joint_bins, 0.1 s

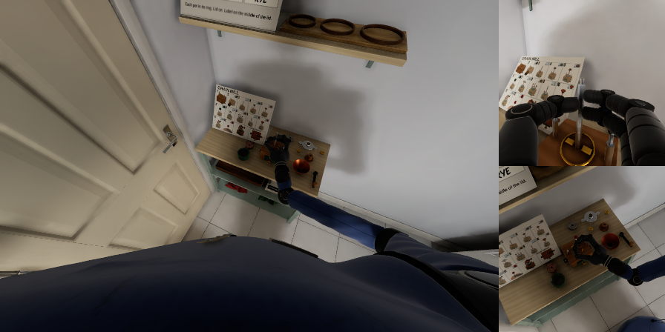R joints 20 32 -71 101 55 -17 117, 790 -67 181, 99 16 1, 16 -99 -2, 2, tips 0 -15 159, 15 10 160, -15 10 160. Torso joints 930. Base. Camera 123 3 930, 51 7 -86, 13 -99 0

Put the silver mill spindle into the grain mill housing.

128 128 128 128 128 128 128 34 128 116 137 128 142 138 128 142 138 128 128 128 128
